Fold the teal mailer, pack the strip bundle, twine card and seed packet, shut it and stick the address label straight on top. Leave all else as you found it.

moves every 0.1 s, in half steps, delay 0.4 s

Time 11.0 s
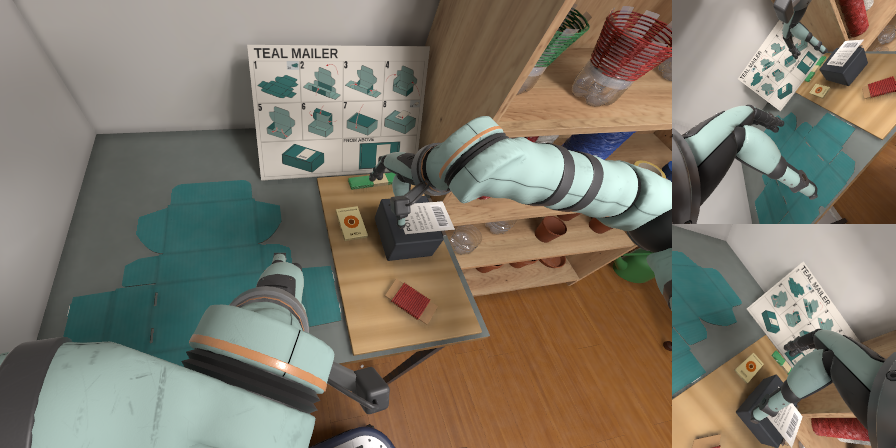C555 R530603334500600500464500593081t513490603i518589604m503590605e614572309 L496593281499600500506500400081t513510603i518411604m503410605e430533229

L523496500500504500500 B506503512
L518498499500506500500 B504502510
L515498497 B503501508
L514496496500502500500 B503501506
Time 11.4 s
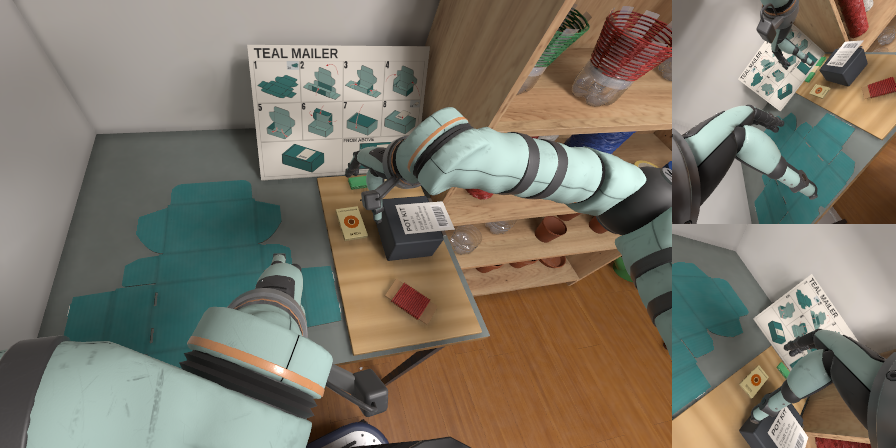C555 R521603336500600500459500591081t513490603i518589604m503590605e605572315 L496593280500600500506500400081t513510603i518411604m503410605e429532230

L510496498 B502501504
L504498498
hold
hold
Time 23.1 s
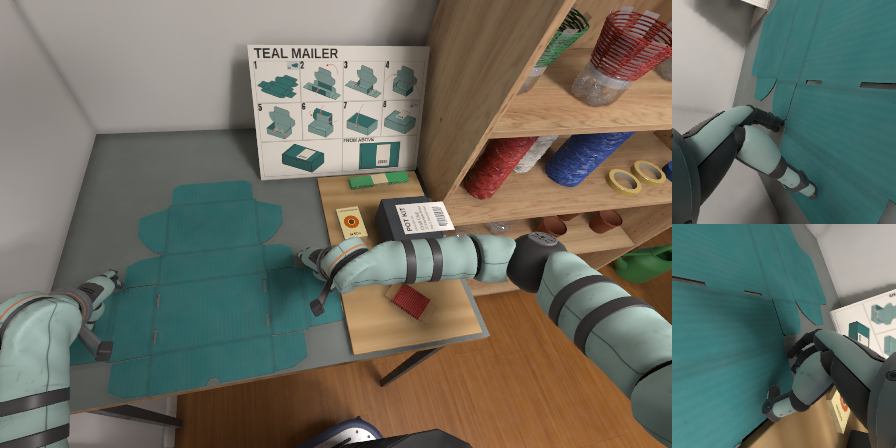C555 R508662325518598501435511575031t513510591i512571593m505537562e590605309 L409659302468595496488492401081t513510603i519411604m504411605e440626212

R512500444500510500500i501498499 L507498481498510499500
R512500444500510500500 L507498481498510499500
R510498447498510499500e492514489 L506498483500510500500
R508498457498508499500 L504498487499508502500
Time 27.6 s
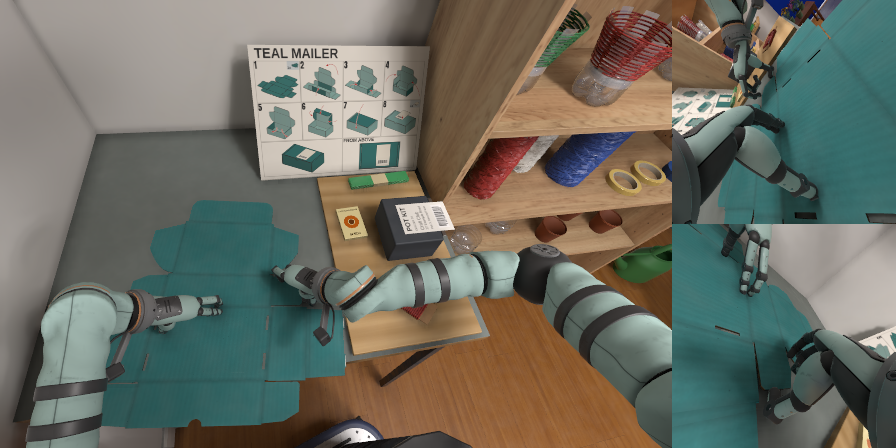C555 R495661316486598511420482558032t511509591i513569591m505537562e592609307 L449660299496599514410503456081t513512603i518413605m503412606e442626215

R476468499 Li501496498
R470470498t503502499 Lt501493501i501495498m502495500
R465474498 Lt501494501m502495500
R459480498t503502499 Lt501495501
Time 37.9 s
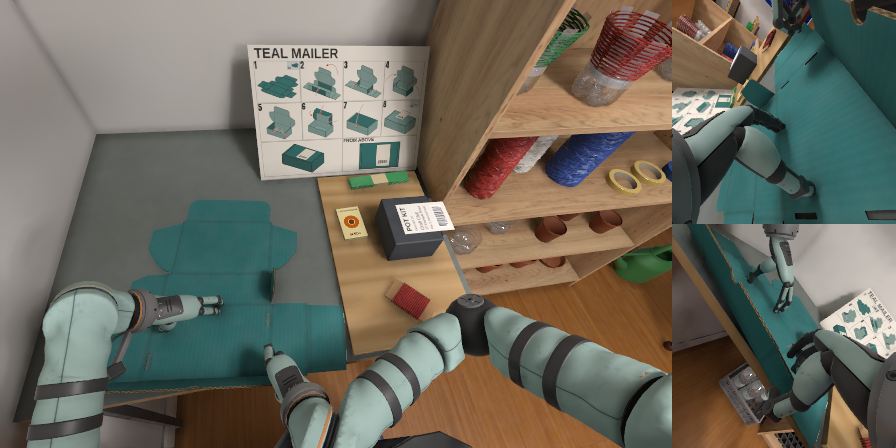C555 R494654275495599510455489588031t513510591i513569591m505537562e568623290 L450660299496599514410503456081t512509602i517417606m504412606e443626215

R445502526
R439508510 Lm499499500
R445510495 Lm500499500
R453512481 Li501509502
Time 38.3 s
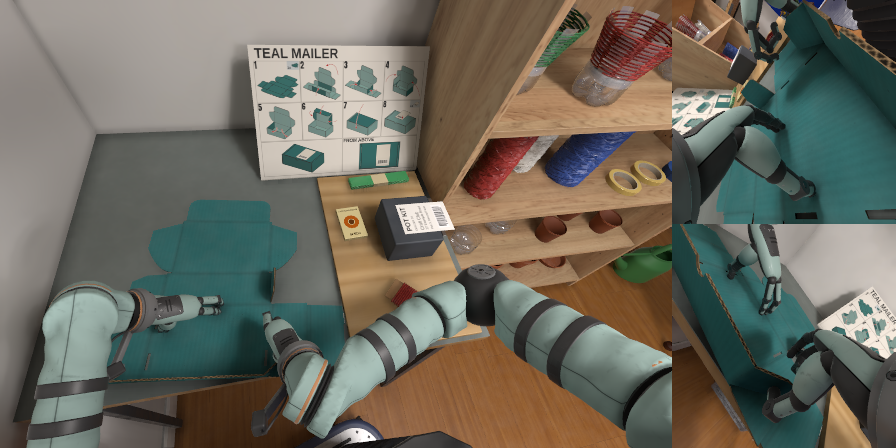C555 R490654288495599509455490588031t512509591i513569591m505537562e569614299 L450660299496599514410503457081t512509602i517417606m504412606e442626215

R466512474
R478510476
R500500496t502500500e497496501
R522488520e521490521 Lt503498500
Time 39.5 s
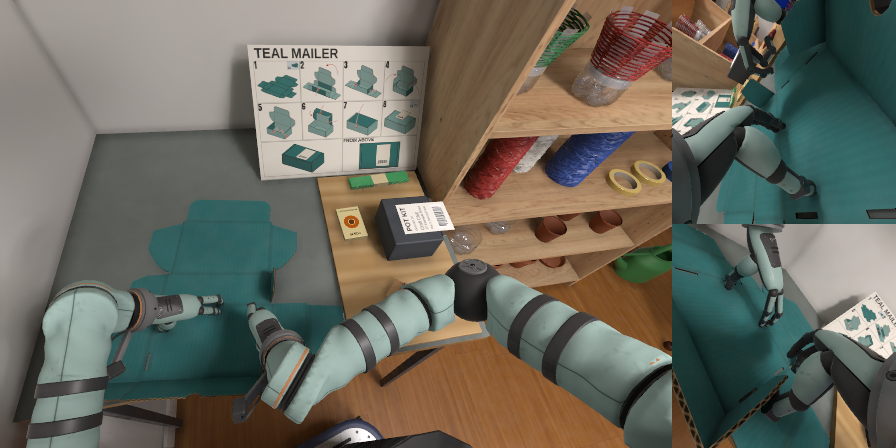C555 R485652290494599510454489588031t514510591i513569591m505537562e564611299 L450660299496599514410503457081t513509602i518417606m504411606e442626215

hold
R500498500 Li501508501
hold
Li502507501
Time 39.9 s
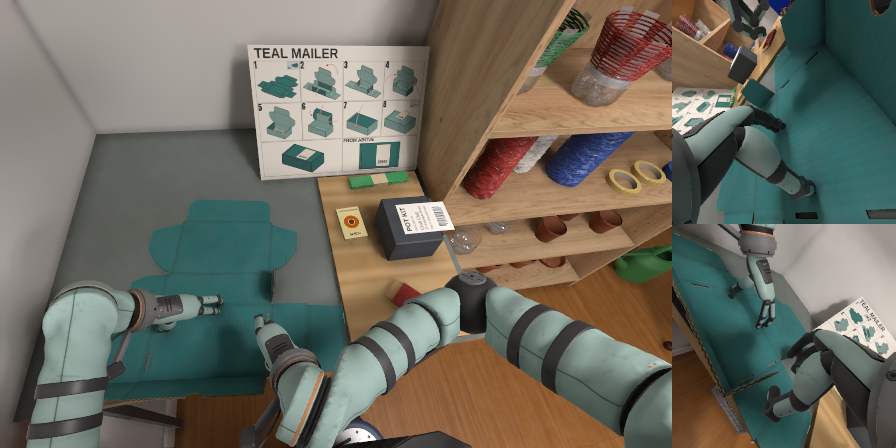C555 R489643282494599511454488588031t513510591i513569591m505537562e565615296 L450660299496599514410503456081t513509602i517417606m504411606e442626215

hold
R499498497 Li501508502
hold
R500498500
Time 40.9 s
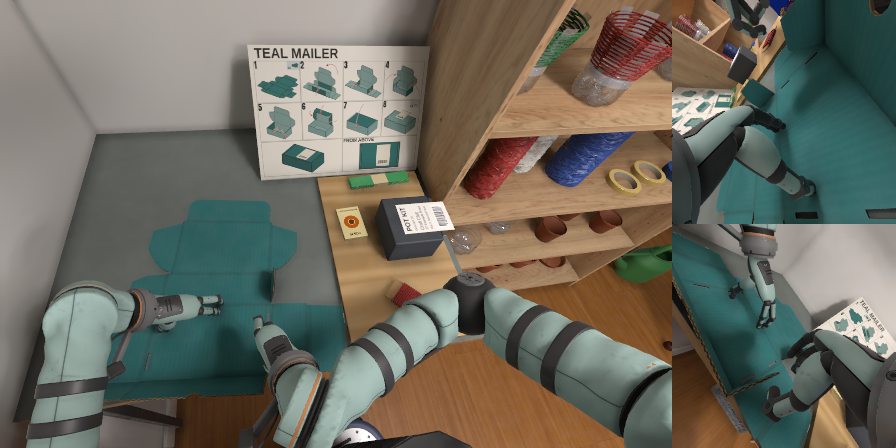C555 R489643282495599511454488588031t513510591i513569591m505537562e564615296 L450660299496599514410503457081t513509602i517417606m504411606e442626215

hold
Li501508502
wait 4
Lt503497501
hold
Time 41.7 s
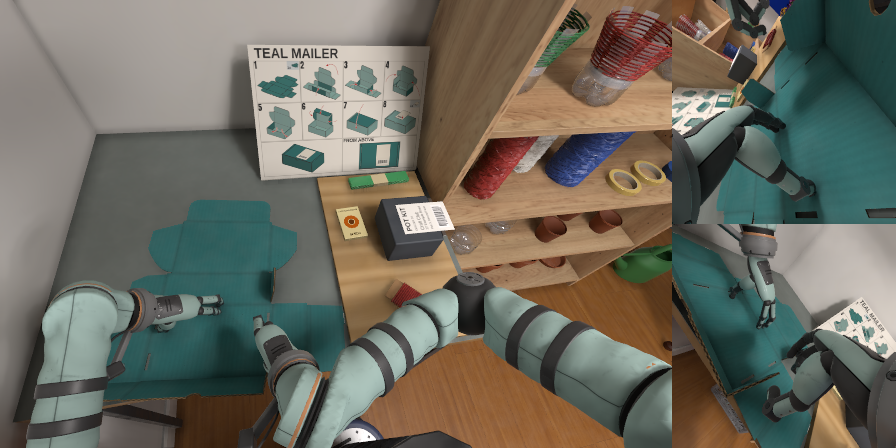C555 R489643282495599511454488588031t513510591i513569591m505537562e564615296 L450660299496599514410503457081t513509602i517417606m504411606e442626215

hold
Li502507501
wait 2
Lt504498500
hold
Li501508502
Li501509502
hold
R513512495503498504500
R538544485508494506500
R564562483513494506500e557514510
R580554491514496507500e569512514
R590538502513500506500e580512510
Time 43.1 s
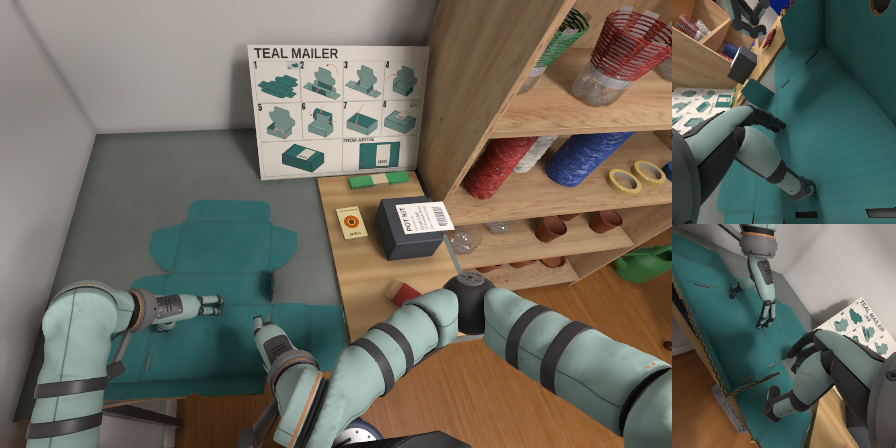C555 R489643282495599511454488588031t513510591i513569591m505537562e564615296 L450660299496599514410503457081t513509602i518416606m504411606e442626215

R596526509511506505500e586510507
R579518512509506504500e577512498 Li501508502
R539514506505504503500e545514491 Li501508501
R510516503504502500500e513510491 Lt504497501
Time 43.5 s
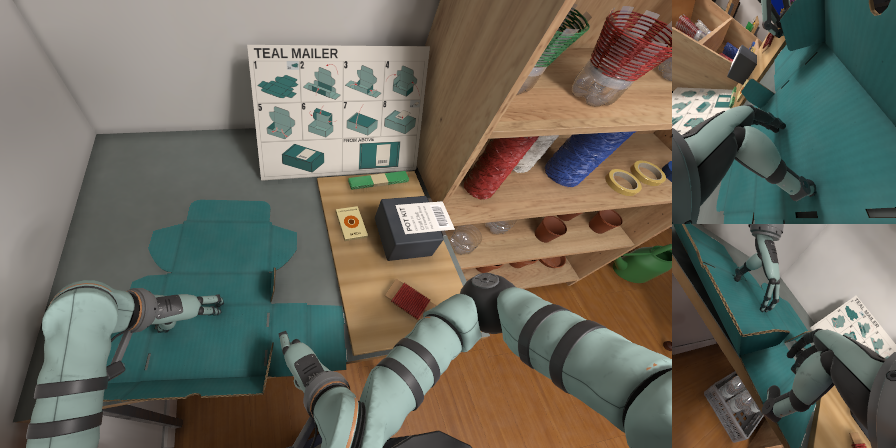C555 R501654279489597519452478585031t513510591i513569591m505537562e576618298 L450660299496599514410503457081t513509602i518416606m504411606e442626215

R499522506508500502500 Li502506501
R498522513509500504500 Lt503497501i502507501
R498512521507500504500 Li502508502
R497498523
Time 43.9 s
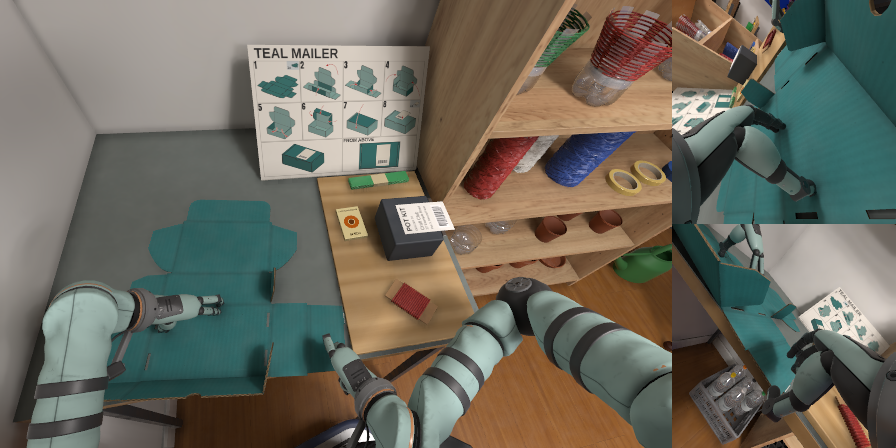C555 R517659281485596526455470584031t513510591i513569591m505537562e591621298 L450660299496599514410503457081t513509602i517417606m504411606e442626215

R499480515498500499500 Lt503498500
R497466510496496498500
R489462508495488497500e493460532 Li501507501
R481454506492478494500e484440546
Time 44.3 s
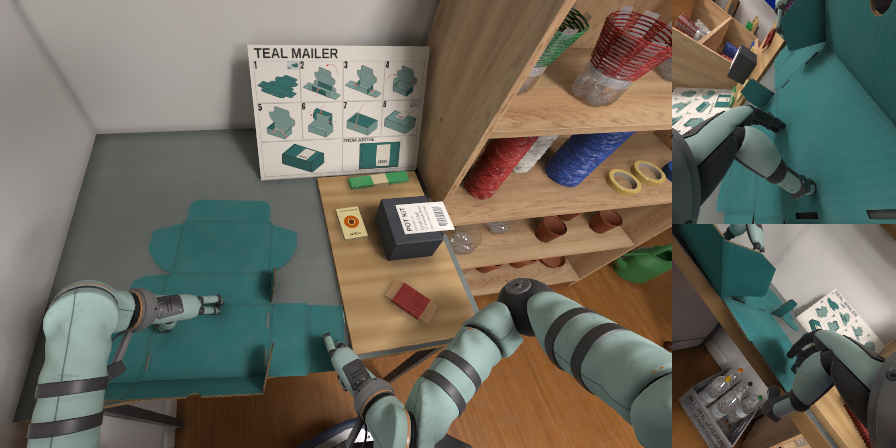C555 R517663284483593531456465583031t513510591i513569591m505537562e591620298 L450660299496599514410502457081t514508602i518417606m504411606e442626216

R471436504492472494500e482428549
R462424501492470494500e475422546
R449424499492468494500e465418539
R439432497494468495500e459420533
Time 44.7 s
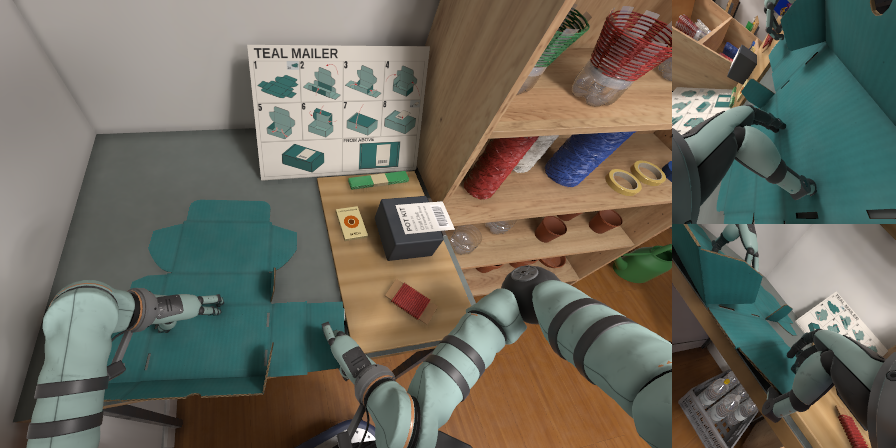C555 R516658287483594528452467581031t513510591i513569591m505537562e591615303 L450660299496599514410503456081t514508602i518417606m504411606e442626216

R433442491494468495500e455426524
R427452489494468495500 Li501508502
R423460489497468496500
R417472488498468499500t500501499
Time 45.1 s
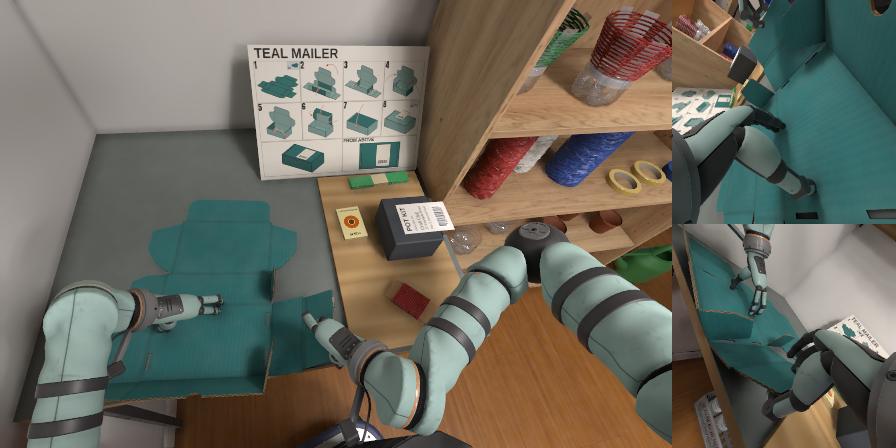C555 R507643287483597519434474570031t513509591i513569591m505537562e586598312 L450660299496599514410503457081t514508602i517417606m504411606e442626215

R410484489499468502500
R412498488499468502500e450482489 Li502507501
R426514488499468502500e457490488 Li502506501
R443528490499468502500t501500500
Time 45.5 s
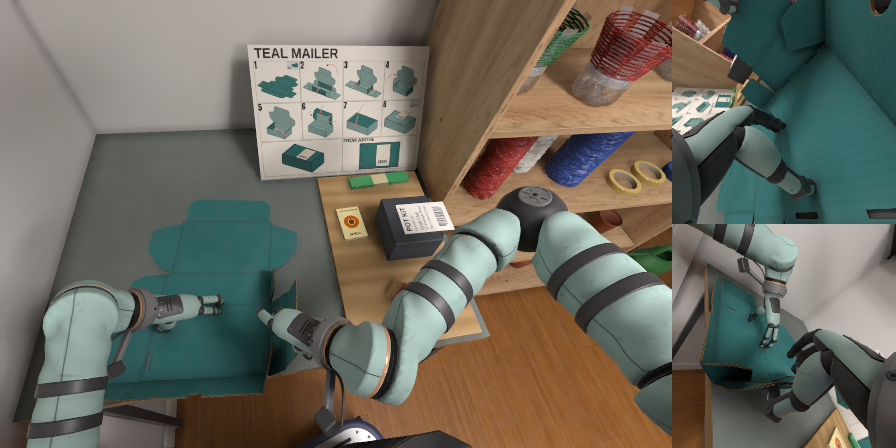C555 R492633285483598512418479553031t512509591i513569591m505537562e575585316 L450660299496599514410502457081t514508602i517417606m504411606e442626215

R456542490499468502500
R481530493499474497500
R523494498498488490500
R561466503496496489500t500499500
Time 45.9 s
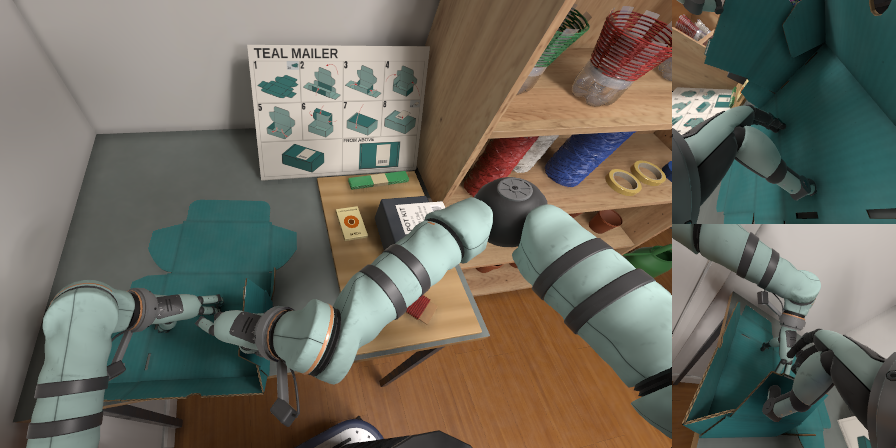C555 R473633282481598507407480531030t512511591i513569591m505537562e564581313 L450660299496599514410503457081t514508602i518417606m504411606e442626215

R584464506
R589464508499500497500e573462525
R583460508501498498500
R560466505
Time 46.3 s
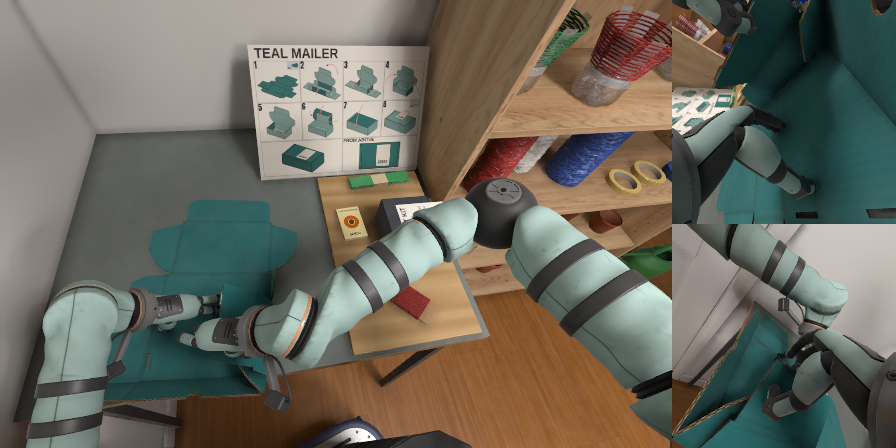C555 R470637281483599503403483514030t513511591i513569591m505537562e562579313 L450660299496599514410502456081t514508602i518416606m504411606e442626215

R528482503
hold
hold
hold
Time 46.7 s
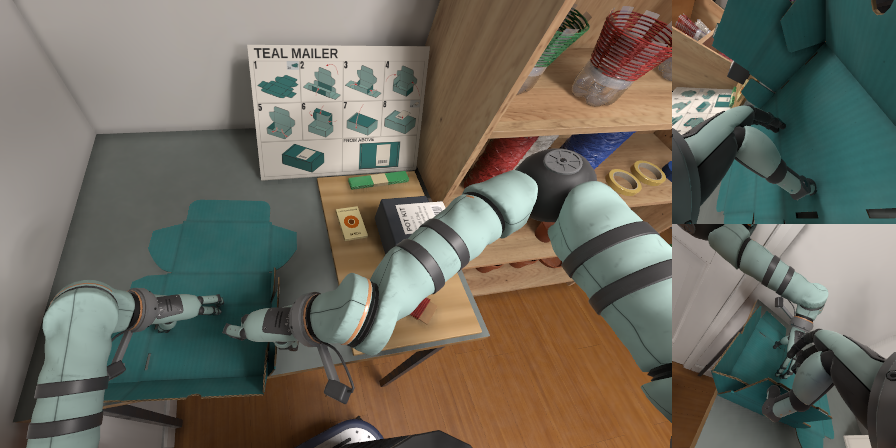C555 R488629282485599502402485513031t513510591i513569591m505537562e577570318 L450660299496599514410502456081t514508602i518417606m504411606e442626215

hold
hold
hold
hold
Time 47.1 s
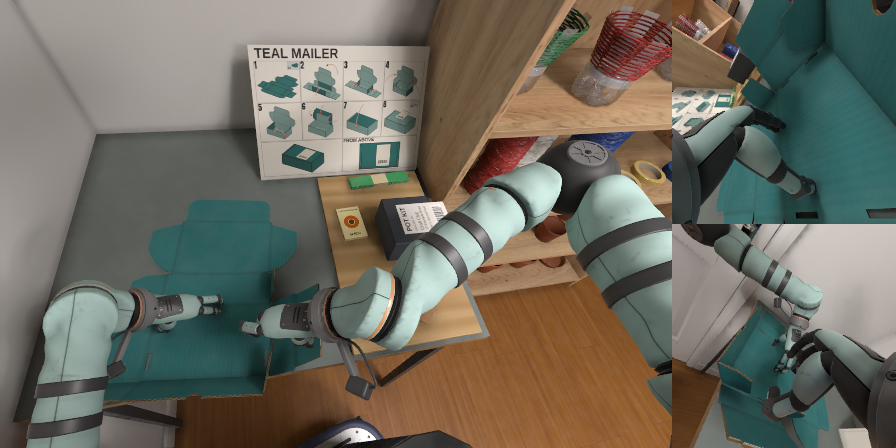C555 R492627283486599502402486513031t513510591i513569591m505537562e580568319 L450660299496599514410502456081t514508602i518417606m504411606e442626215

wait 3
Li501507501
hold
hold
Li501508502
hold
hold
Li501508501
hold
Li501507501
Li501508502
hold
Li501509502
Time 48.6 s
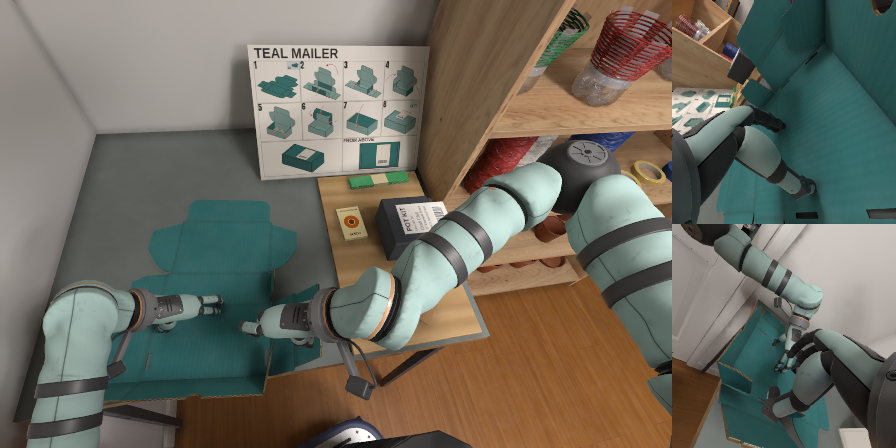C555 R492627283486599502402486513031t513510591i513569591m505537562e580568319 L450660299496599514410502457081t514508602i517417606m504411606e442626215

Li501508501
hold
hold
hold
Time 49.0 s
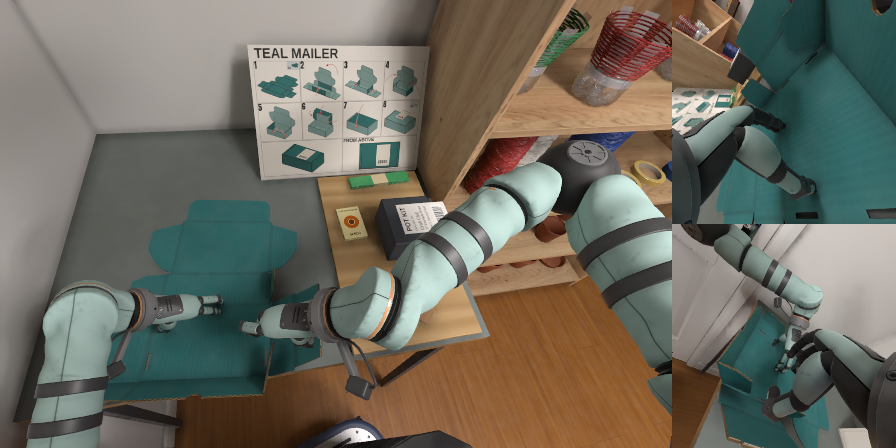C555 R492627283486599502402486513031t513510591i513569591m505537562e580568319 L450660299496599514410502457081t514508602i517417606m504411606e442626215

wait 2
Lt499500502i500495499
Lm500503500
Li498495499m500518497
Lt500502500i498497499m500541484
Li497498499m502550466
R498498499 Lm502534462
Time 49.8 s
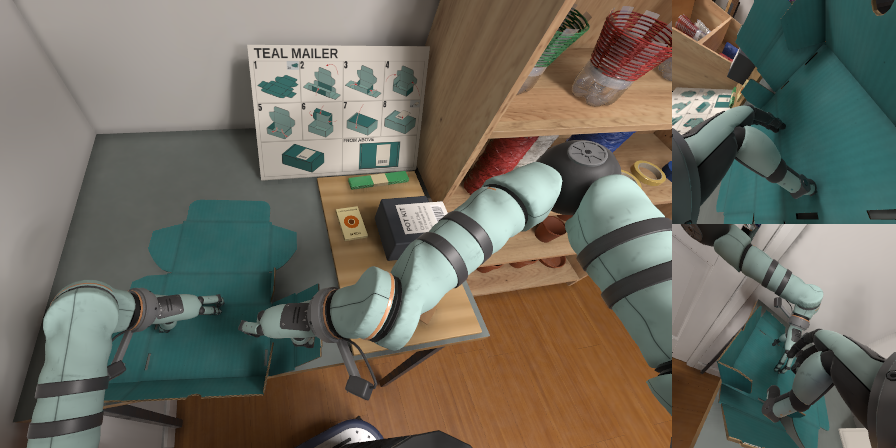C555 R492627283486599502402486513031t513510591i513569591m505537562e580568319 L450660299496599513410502457081t513508603i517416606m504411606e442626215

Lm502513477
Li498500500
Lt501502499i498500499m500501495
R496498500t500499501i500502502 Lt501496501i498501500
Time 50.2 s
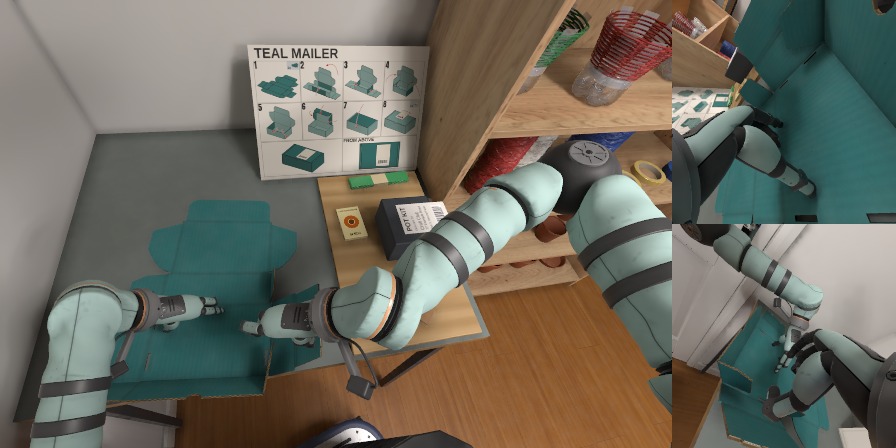C555 R492627283486599502402486513031t513510591i513569591m505537562e580568319 L450660299495599513410501456062t512509604i515411604m504457582e443626215

R465496516504496493500t500493506i499507508 L495496497t501492499i499507501
R428494534510494485500t500490512i499512514 L492478498t501487495i499511495
R410500538512496481500t499485512i500513511 L468462511502496496500t501485489i500512492
R409512531510496485500t499487506i501510504 L438456525502492496500t500489488i500509488
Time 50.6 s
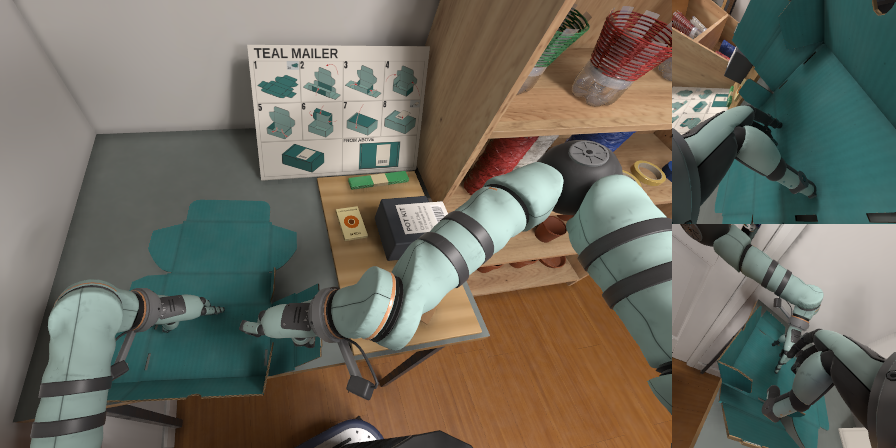C555 R492627283486599502402486513031t513510591i513569591m505537562e580568319 L450660299494599513410500457060t512510603i514412604m505463565e442626215

R418534517508496493500t501491501i501506499 L427468535503482495500t499496493i500505490
R428556505505498498500t500495499i500504499 L429490541502472492500t499498496i500503494
R443574499 L430506542502466492500t500498500i500502500
R455584496e448566465 L433512541504464493500t501489498i501510499m500500498
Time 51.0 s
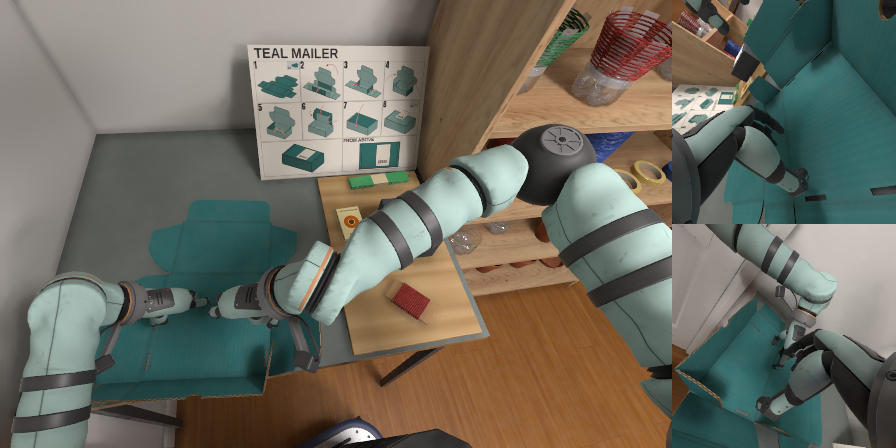C555 R479627289496600507401495509048t513499602i512583604m505537562e567562316 L447656300495599513411501455040t513496599i513425602m505463563e440624216

R472592497 L437520538504466493500t500499500i500502500m500500499
R490596497 L443528534503470495500t500495499i501506497m500500498
R502574496 L467522522501480498500t500505500i500495499m500500501
R505544498 L492506507t500504499
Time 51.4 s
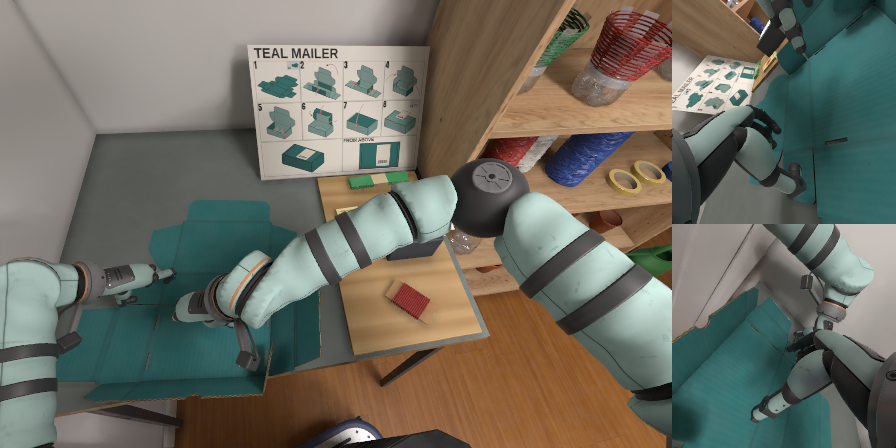C555 R461642292500599510400499507061t513490603i513590604m505537562e551569309 L428654310500599513423508437031t513490592i513430593m505463563e437617224

R505524498 L501498498
R504516497
R505516498500500500500
Rt503502501
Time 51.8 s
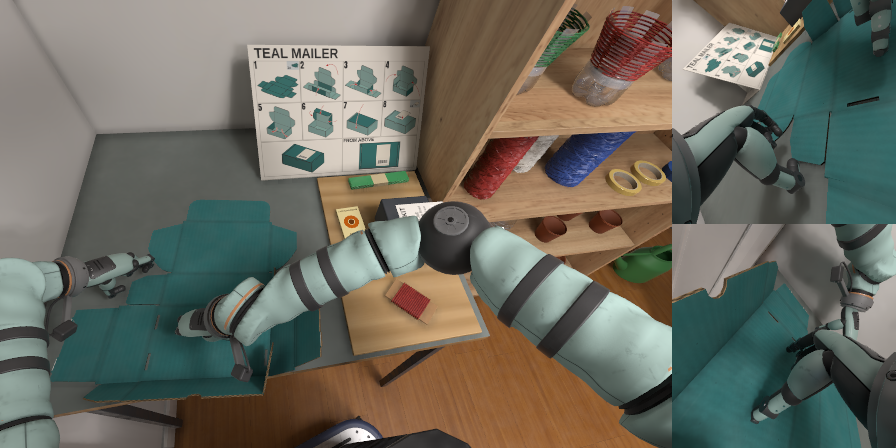C555 R458658292500599510400499507061t512489603i513589604m505537562e546583303 L418659316502599514435513425024t513486591i514436591m505463561e438610232

R505514503i502499501
Rt505502501
hold
Rt505503501i502498501 L502504501
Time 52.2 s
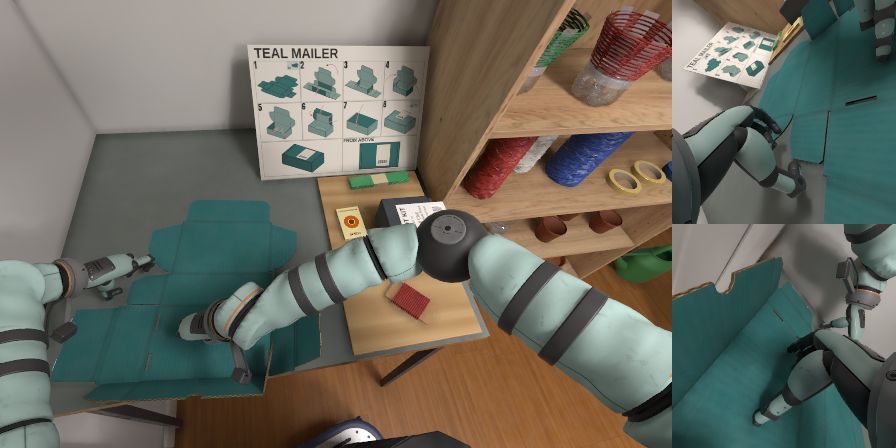C555 R458661291501599511400500508063t510488603i511590603m505537562e545585302 L418659316501599515436512424030t513490591i513431592m505463562e438610232

L502512501
L504514500500498500500
Rt505503501i502497501 L506514501
Rt506504501 L508508502
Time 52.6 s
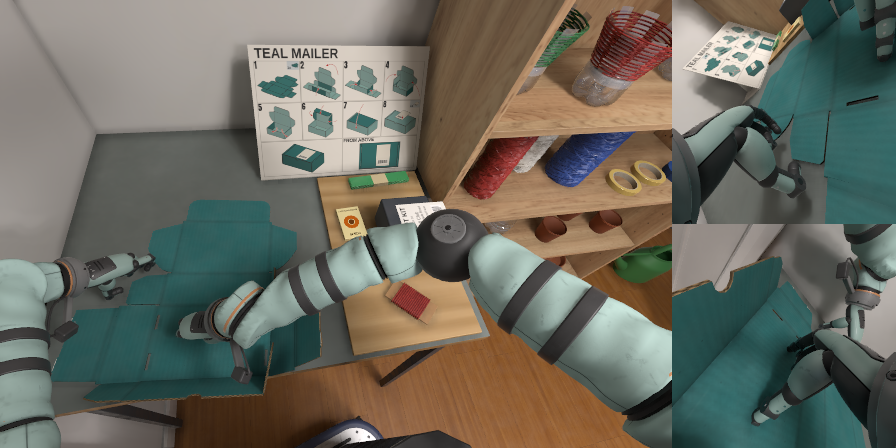C555 R458661291501599511400500508063t511488603i512590603m505537562e545585302 L418660316501599515436512424030t513490591i513431592m505463562e438610233

L512504499
Rt506504502 L513504500
Ri502496502 L513502500
Rt507505501 L511498501t502500500
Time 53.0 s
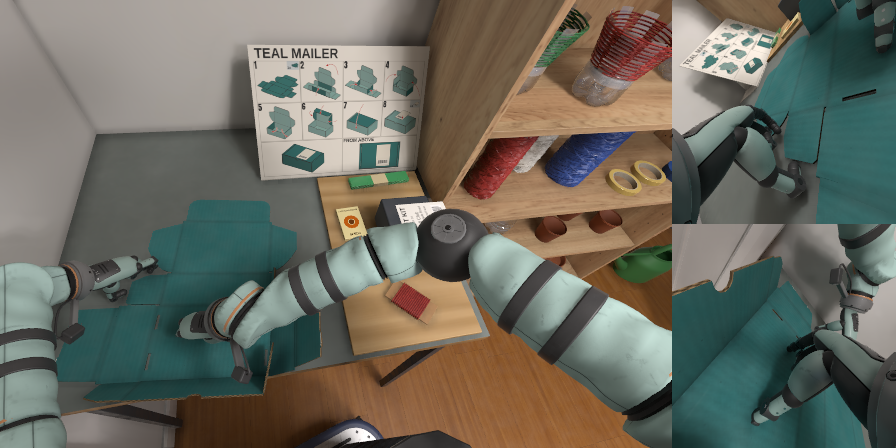C555 R458661291501599511400500507063t511488602i513590603m505537562e545585302 L419663317501599515437512424030t513490591i513431592m505463562e439610233

Rt507505501i502496502 L509492500t504499500
L509482500
Rt507506502 L511476501t506498500
Rt507506501 L513472502t506498499
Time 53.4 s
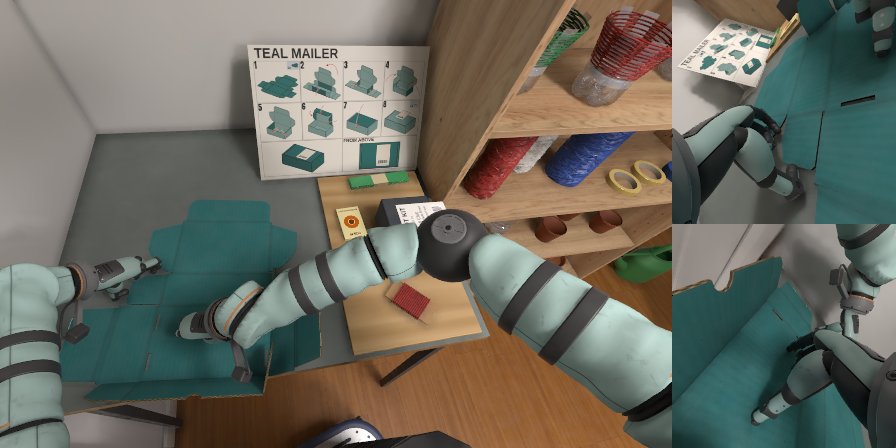C555 R458661291500599511400500507063t512488603i513590603m505537562e545585302 L420663317500599515436512424031t510491591i513431592m505463562e439612232

Rt507507501 L515470501t507498499
L521468499501506498500
Rt506506501 L528470498501512498500t508497499
Rt506505501i501496502 L535472497500514500500t508498499
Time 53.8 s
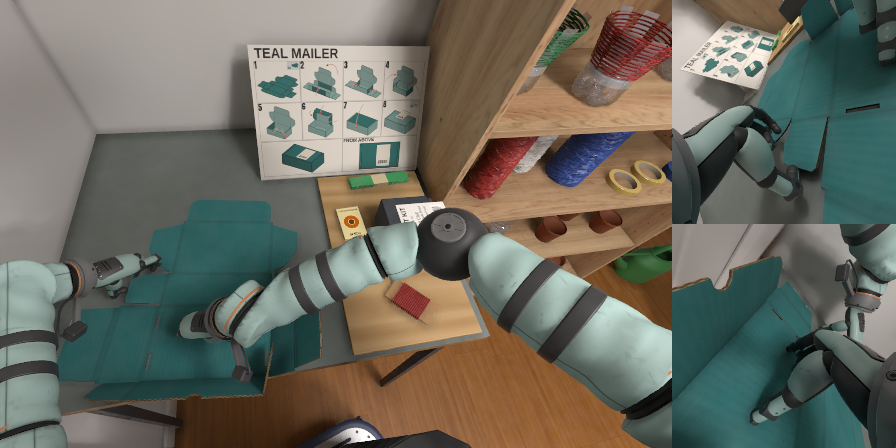C555 R458661292500599511400500507063t513488602i513589604m505537562e546585302 L421659317501599515436512424032t509492592i513431592m505463562e439613231

L538474496500514500500t507498499
Rt507505501 L545480495499514497500
L550486493499514497500t506500499
Rt506505501i501495502 L549492495501516498500
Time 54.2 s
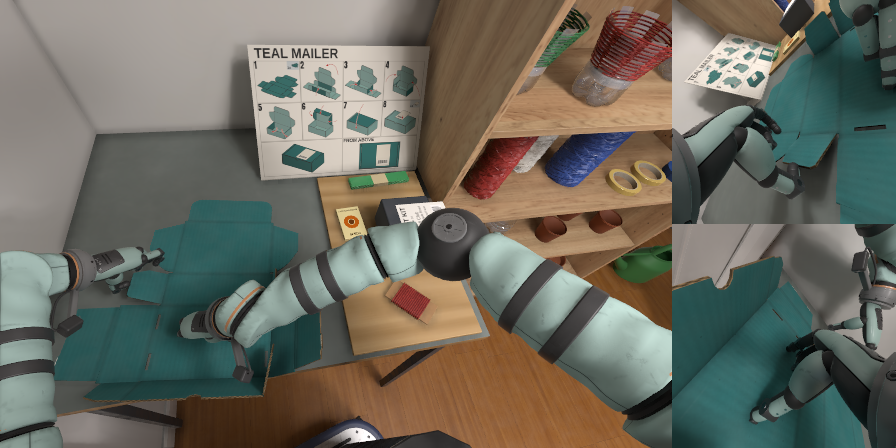C555 R458661292501599511400500507062t513488602i513590604m505537562e546585302 L425652317502599515432512428030t512490591i513431592m505463562e438613230

Rt506505500 L547500494500516500500t501501500
Rt505505501 L547510494500516500500t500502500
Rt505506501 L546518493500516500500
Ri501494502 L540524495501514498500t499502500
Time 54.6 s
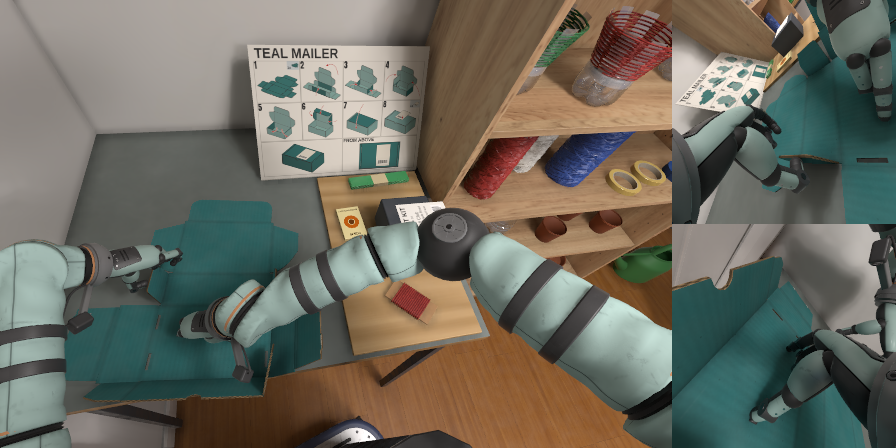C555 R458661292501599511400500507063t514488602i513590604m505537562e545585302 L435648316504599514424512436028t518488590i513431592m505463562e439614229

Rt504507502 L535528497501514498500t498502500
Rt504507501 L530532499498516499500t497502500
L525534499498516499500t496501500
R503516499t504507501i501494502 L516522499500510500500
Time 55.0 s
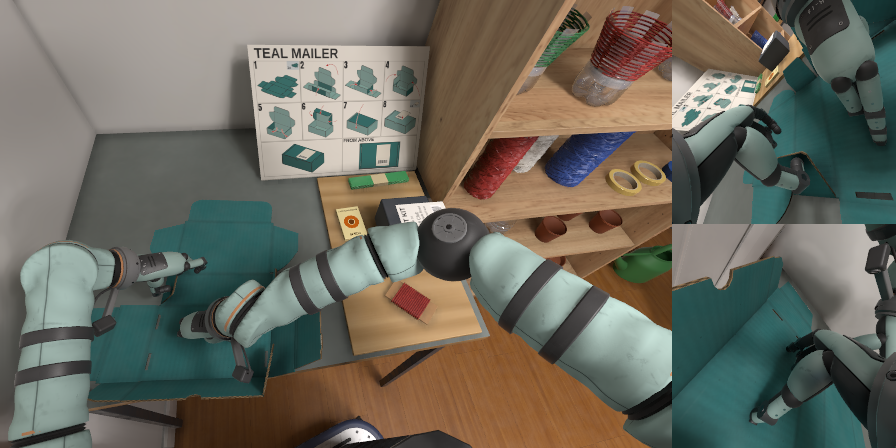C555 R458661292501599511400500507063t513488602i513589604m505537562e545585302 L445652314505599514417512446030t518489591i513431592m505463562e441617229

Lt497500499
hold
hold
Rt504507502i501493502
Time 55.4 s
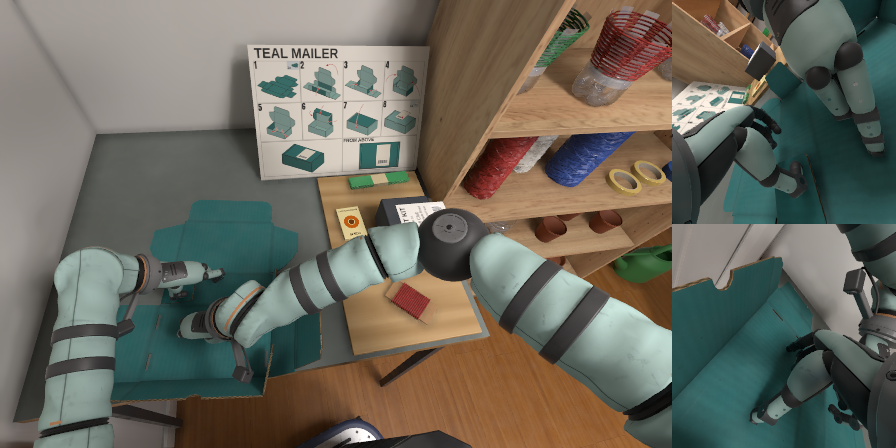C555 R458661291501599510400500507063t513488602i513590604m505537562e545585302 L451659314507599513411512456031t514491591i513431592m505463562e445619231

hold
L497500501
Rt504508502i501493502
hold
Ri501493502
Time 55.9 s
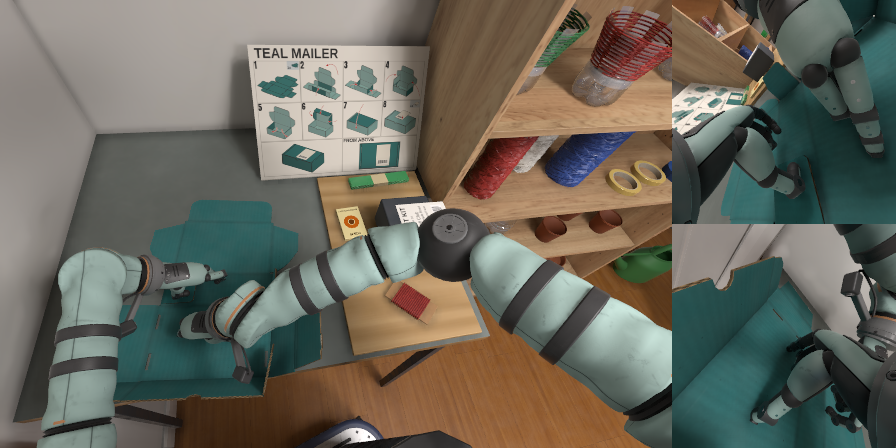C555 R458661291501599511400500507063t513488602i513590603m505537562e545585302 L451659314507599513411512456031t512490591i513431592m505463562e446619231

Ri501492502
Ri501491502 Lt501500500
Ri501490503
Ri501488503
Ri501487504
Rt504509502i501485504
Ri501485504
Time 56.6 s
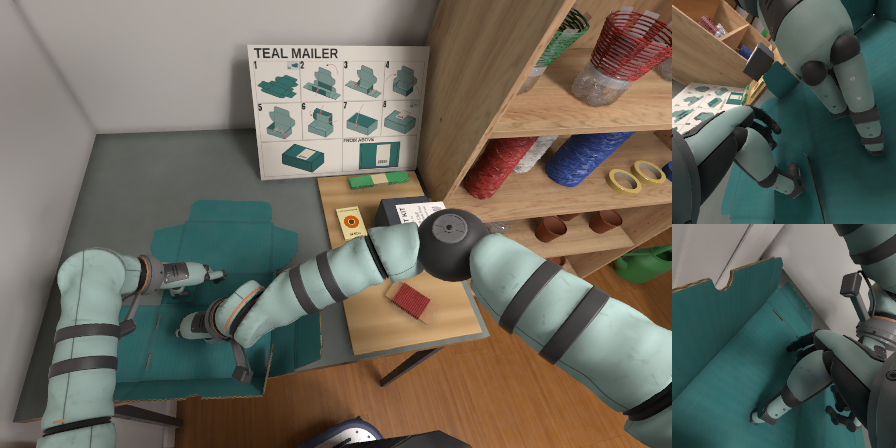C555 R458661291501599510400500507063t513488602i513590603m505537562e545585302 L451659314507599513411512456031t512490591i513431592m505463562e446619231

Ri501485503
Rt504509502
hold
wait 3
Ri502486503
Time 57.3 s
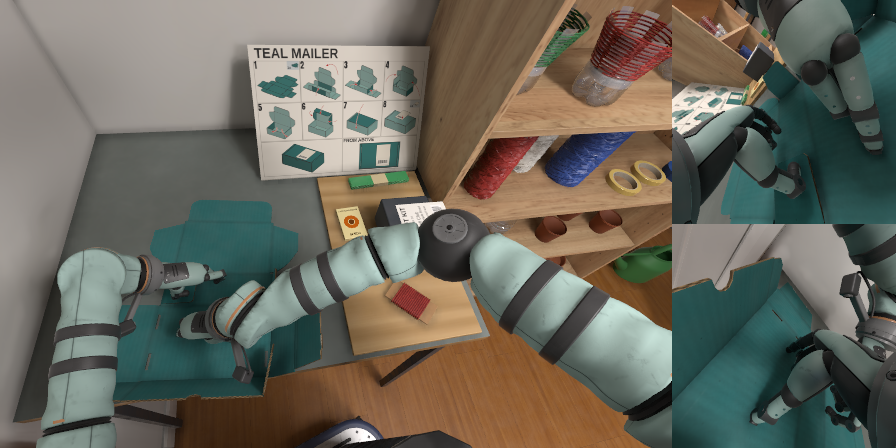C555 R458660291500599511400499507062t513487602i513588604m505537562e546585302 L451659314507599513411512456031t513490591i513431592m505463562e446619231

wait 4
Lt501500500
hold
hold
hold
L484484501490510497500t500499500
L469468505483520498500t500495500i500504500
L461468507489514504500
L455478509499504511500t500495500i500505500
L457490510502500514500t500496500i500505500
L466498510504498515500i501505500
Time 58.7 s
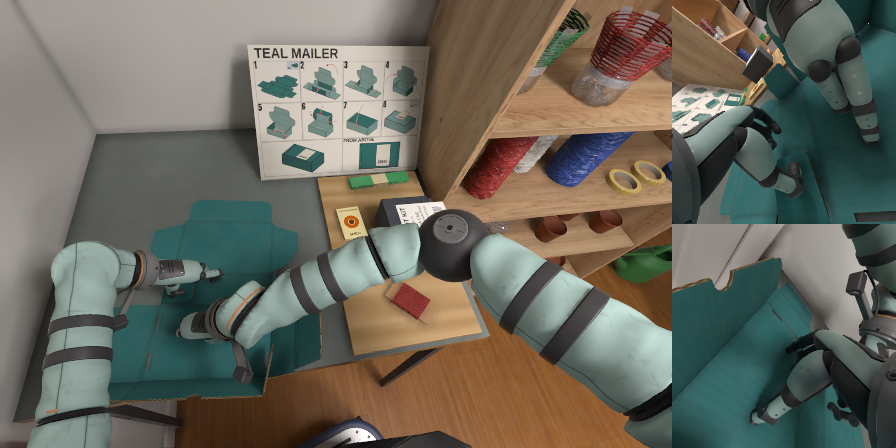C555 R458660291500599511400499507062t513488602i513588604m505537562e546585302 L449658314508599510410512459030t513490591i513431592m505463562e445616234

L477500511502498514500i501505500
L484502510500500513500i501505500
L492500507499500511500t501498500i501505500
L494500504497500510500t501498500i501505500
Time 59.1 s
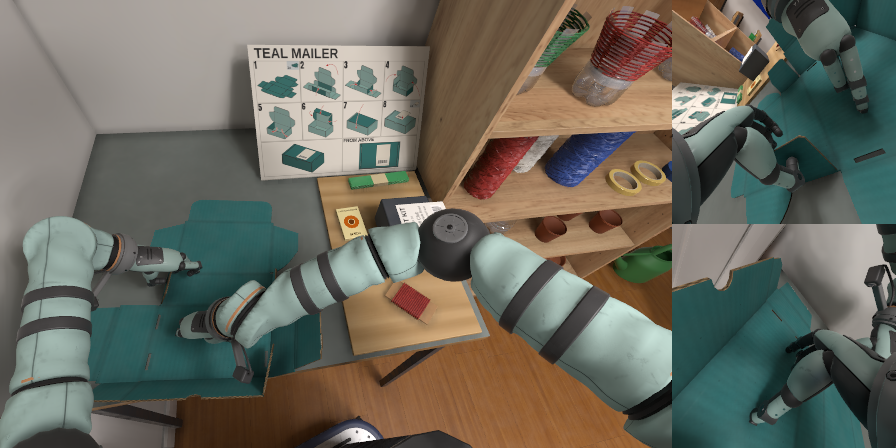C555 R458660291500599511400499507062t513487602i513587604m505537562e546585302 L439654316502600506407504464021t513484591i513437592m505463562e443606241

Lt501496500i500505500
L496498498t500496500i500505500
L495496497t500496500i500505500
Lt500496500i500505500
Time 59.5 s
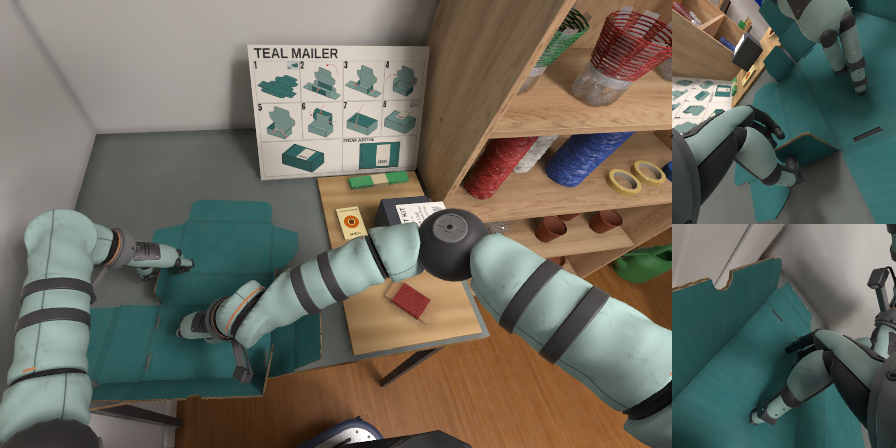C555 R458660291500599511400499507062t513487602i513587604m505537562e546585302 L436654318493600506407495464016t514482591i515443592m505463562e443603243

L498498499t501496500i501505500
Lt501496500i501505500
L501498498t501496500i501505500
Lt500501499i501505499
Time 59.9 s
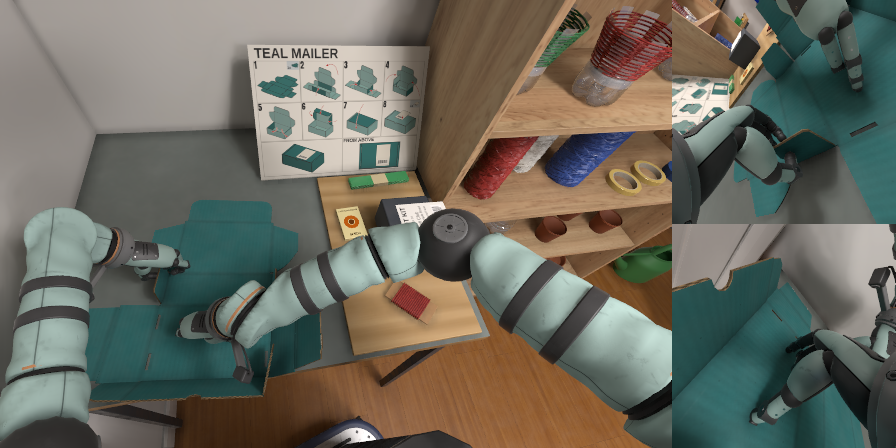C555 R458660291500599511400499507062t513487602i513587604m505537562e546585302 L434654318491599506407494464009t514478591i515449592m505463562e442603243

Lt500497498i500503498m500500499
Lt501492495i501507494m500500497
Lt501485493i502510492
Lt502485492i503510493m500500497
